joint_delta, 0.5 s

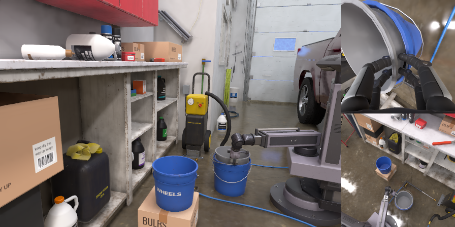R joints -31 2 33 -30 -100 -73, 517 142 297, 11 -52 -85, -17 83 -53, 1, tips 18 -9 146, 18 8 146, -18 4 146, -18 -11 147. Torso joints 175. Camera 344 1792 1004, 37 -90 -22, -92 -39 2

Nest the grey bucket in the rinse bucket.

R500500500501500500499t500499500i500501500m500501500r500499500 T502
